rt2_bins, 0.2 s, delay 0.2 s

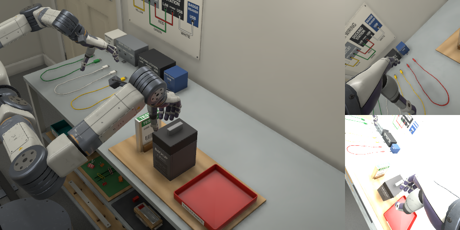R 390 -525 289, 0 0 -100, 88 47 0, 39, tips 15 19 125, 21 73 125, 4 74 125, -12 75 122, -27 77 109. L 487 -40 220, -1 0 -100, -99 16 1, 96, tips 15 25 116, 21 -118 116, 4 -120 117, -13 -121 112, -28 -115 94. Base. Camera -157 -1202 998, 52 59 -62, 75 -66 1

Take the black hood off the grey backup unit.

0 137 132 123 128 128 154 159 128 125 129 128 129 128 128 128 128 128 128 128 128 128 128 127 128 128 128 128 128 0 128 128 128 128 128 128 128 128 128 128 128 128 128 128 128 128 128 128
